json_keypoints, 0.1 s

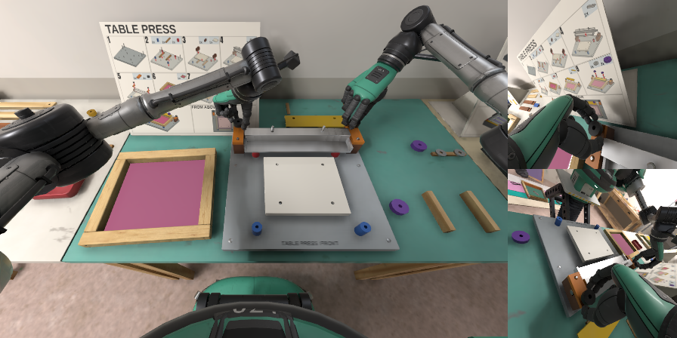R 557 -286 92, -1 0 -100, -58 81 0, 31, tips 15 24 125, 24 70 125, 6 70 125, -10 40 66, -21 39 59. L 554 43 90, 0 0 -100, -77 -64 0, 30, tips 15 -24 124, 24 -69 125, 6 -70 125, -10 -40 66, -21 -39 59. Base. Head 0 46. Camera 143 0 441, 57 0 -82, 0 -100 0
{"right": {"points": [557.9, -285.9, 211.6, 571.9, -306.3, 91.5, 542.5, -265.2, 91.7], "thumb": [15.2, 24.1, 124.8], "index": [24.2, 69.5, 125.5], "middle": [6.3, 69.7, 125.1], "ring": [-10.0, 39.9, 66.2], "little": [-21.2, 38.7, 59.4]}, "left": {"points": [554.3, 42.9, 210.2, 534.7, 27.4, 90.1, 573.6, 59.6, 90.2], "thumb": [15.2, -23.5, 124.3], "index": [23.6, -68.5, 125.4], "middle": [5.8, -69.5, 125.0], "ring": [-9.9, -40.4, 65.7], "little": [-21.5, -39.4, 59.1]}, "base": [0.0, 0.0, 0.000], "head": [0.001, 0.808]}

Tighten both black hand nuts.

{"right": {"points": [558.0, -285.8, 211.9, 565.9, -297.7, 91.8, 548.8, -273.7, 91.9], "thumb": [15.2, 31.5, 124.8], "index": [24.2, 63.3, 125.5], "middle": [6.3, 62.7, 125.2], "ring": [-10.1, 40.1, 66.0], "little": [-20.9, 38.7, 59.4]}, "left": {"points": [554.4, 43.0, 210.5, 538.0, 30.1, 90.5, 570.4, 56.9, 90.5], "thumb": [15.1, -28.8, 124.3], "index": [23.7, -68.3, 125.3], "middle": [5.8, -62.6, 125.1], "ring": [-9.9, -40.4, 65.9], "little": [-21.3, -39.4, 59.1]}, "base": [0.0, 0.1, 0.000]}
